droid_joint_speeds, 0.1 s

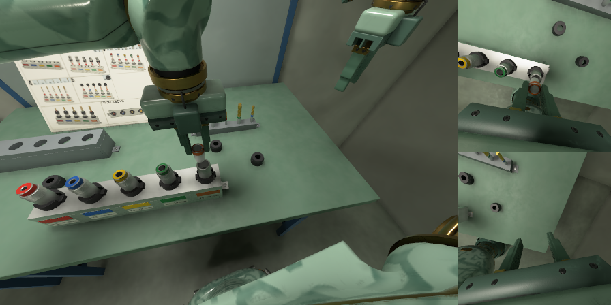R joints 160 69 -122 107 164 -134 64, 433 -389 251, 0 0 -100, 36 -93 0, 49. L joints 123 8 -86 102 -108 114 -129, 405 -29 188, 1 0 -100, -12 -99 -1, 24. Torso joints 211. Base. Camera 196 -25 417, 59 -20 -78, -32 -95 0

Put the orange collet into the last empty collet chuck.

[0.00, 0.00, 0.00, 0.00, 0.00, 0.00, 0.00, 0.55, 0.00, 0.00, 0.00, 0.00, 0.00, 0.00, 0.00, 1.00, 0.000, 0.000, 0.000, 0.00]
